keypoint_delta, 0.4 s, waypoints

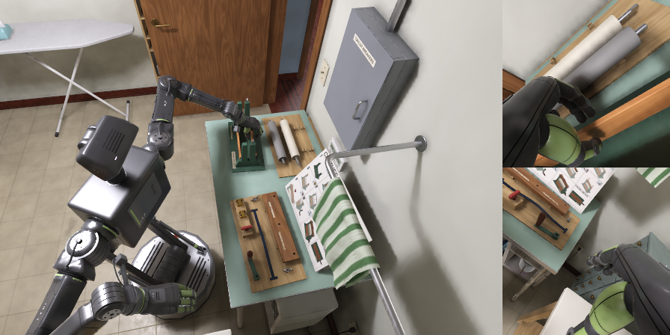R -207 920 180, 1 100 0, 96 -1 26, 96, tips 15 -12 123, 21 106 124, 4 106 125, -13 107 122, -28 104 102. L 41 1146 1015, 4 100 1, -99 5 -15, 27, tips 15 -26 125, 23 -68 125, 7 -68 125, -10 -41 66, -21 -40 59. Base. Camera 1212, 2 81 58, 100 -3 0

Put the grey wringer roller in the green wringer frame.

R499500500 L565464506471500493518501503t500513500i500489500m500488500r500500500l500500500 B500500500
